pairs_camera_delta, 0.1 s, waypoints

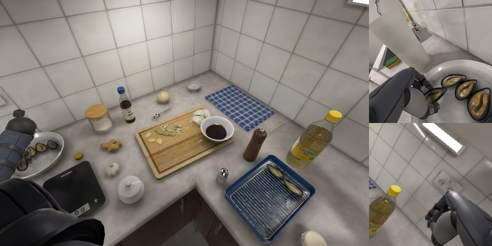R 524 41 423, 24 40 88, 56 -80 22, 0, tips 21 44 80, 17 48 125, 6 44 74, -10 40 66, -22 39 60. L -639 158 680, -11 60 79, 86 -34 37, 18, tips 15 -23 125, 15 -67 125, 6 -44 64, -10 -42 58, -22 -41 52. Base. Head 25 46. Camera 649, 0 -70 -72

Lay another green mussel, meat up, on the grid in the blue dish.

R: position x=+1 y=+1 z=+0 rotation rx=+0.0 ry=+0.0 rz=+0.0 thumb thumb_x=+0 thumb_y=+0 thumb_z=+0 index index_x=+0 index_y=-1 index_z=+0 middle middle_x=+0 middle_y=+0 middle_z=+1 ring ring_x=-1 ring_y=+0 ring_z=+1 little little_x=+0 little_y=-1 little_z=+1 | L: position x=+39 y=-46 z=-10 rotation rx=+0.0 ry=+6.9 rz=+7.2 grip=-14 thumb thumb_x=+0 thumb_y=-8 thumb_z=-1 index index_x=+1 index_y=+6 index_z=-2 middle middle_x=+0 middle_y=+0 middle_z=+0 ring ring_x=+0 ring_y=+1 ring_z=+1 little little_x=+1 little_y=+1 little_z=+1 | base forward=+0 left=+0 turn_left=+0.0 | head pan=-0.1 tilt=+0.0
